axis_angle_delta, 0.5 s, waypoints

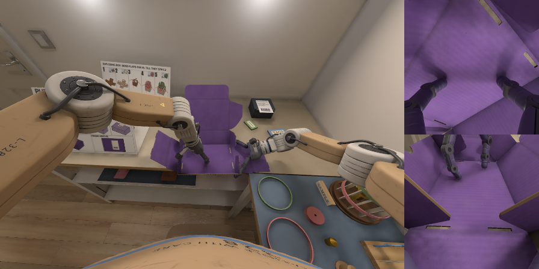R 445 -131 808, -1 90 -43, 100 1 -1, 126, tips 0 -102 126, 0 103 128. L 443 14 819, 16 -17 -97, 71 71 -1, 72, tips 0 45 146, 0 -44 147. Base. Head 0 49. Camera 98 -1 1364, 66 0 -75, 0 -100 0

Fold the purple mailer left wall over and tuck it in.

right position: -0.2 0.3 1.2; rotation: 0.94 -0.22 -0.25 1.3; thumb: 0.0 1.4 0.9; index: 0.0 -2.2 1.4
left position: -0.1 0.0 -1.0; rotation: 0.90 -0.29 0.33 0.8; gripper: 7.4; thumb: 0.0 -0.1 0.1; index: 0.0 -0.3 0.2
